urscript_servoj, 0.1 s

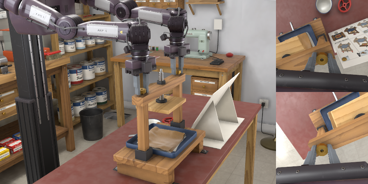R joints 61 -11 -6 29 69 -90 145, 665 -168 1090, 1 0 -100, 36 93 0, 29. L joints 69 1 -11 19 -71 -80 -133, 667 146 1089, 0 0 -100, 45 89 0, 29. Torso joints 942. Base. Camera 1296 -1240 1476, -49 82 -30, 86 51 -4
servoj([1.0648, -0.1851, -0.1099, 0.5094, 1.1971, -1.5771, 2.5327]) # right
rq_move(188) # right
servoj([1.1956, 0.0119, -0.1838, 0.3234, -1.2306, -1.3894, -2.3292]) # left
rq_move(188) # left
set_torso([0.942])
set_base([0.000, 0.000, 0.0000])

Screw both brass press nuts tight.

servoj([1.1241, -0.2134, -0.0071, 0.4168, 1.2478, -1.4822, 2.8486]) # right
rq_move(160) # right
servoj([1.2264, 0.0176, -0.2476, 0.2838, -1.2570, -1.3170, -2.6825]) # left
rq_move(160) # left
set_base([0.000, 0.000, 0.0002])
